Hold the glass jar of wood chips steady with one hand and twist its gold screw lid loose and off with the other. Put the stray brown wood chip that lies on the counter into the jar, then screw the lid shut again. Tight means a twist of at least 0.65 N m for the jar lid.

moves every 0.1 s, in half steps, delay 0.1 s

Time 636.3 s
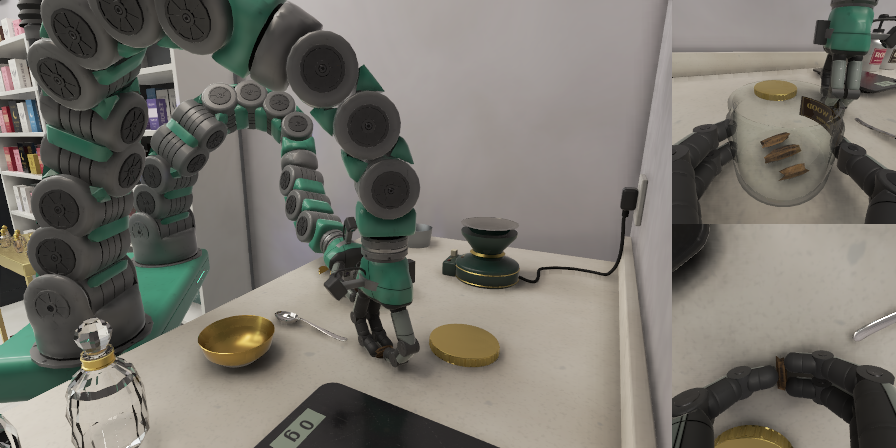C515 R515580373500600500454500589004t500487630i512508631m488508630e467469371 L517574416546524415412500452085t500551646i512449647m488450647e474509516

Rt500502498i500499499m500499499
hold
Rt500503499i500498499m500498499
hold
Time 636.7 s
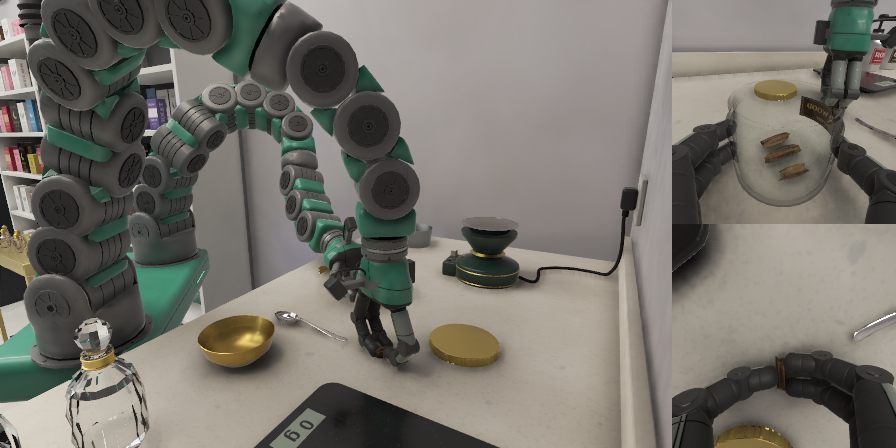C515 R515580373500600500454500589003t500487629i512508630m488508630e467469371 L517574416546524415412500452085t500551646i512449647m488450647e474509516

R500502500
Rt500503499i500497499m500497499
hold
hold
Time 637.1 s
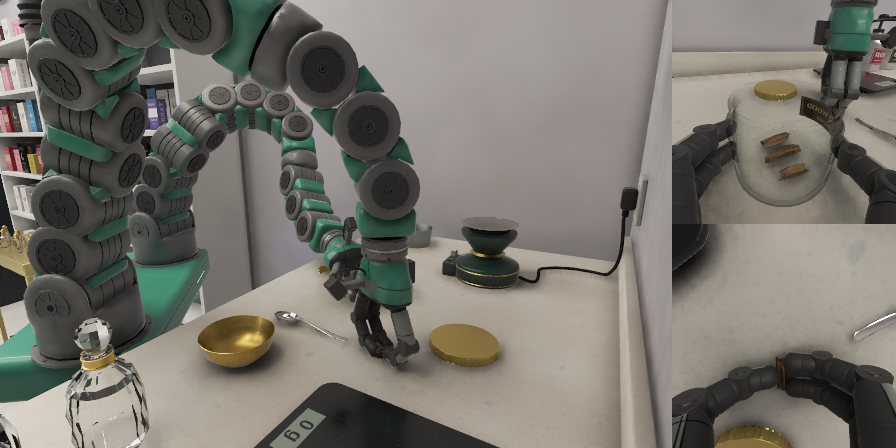C515 R515580373500600500454500589003t500487629i512507630m488507630e467469371 L517574416546524415412500452085t500551646i512449647m488450647e474509516

hold
hold
hold
hold
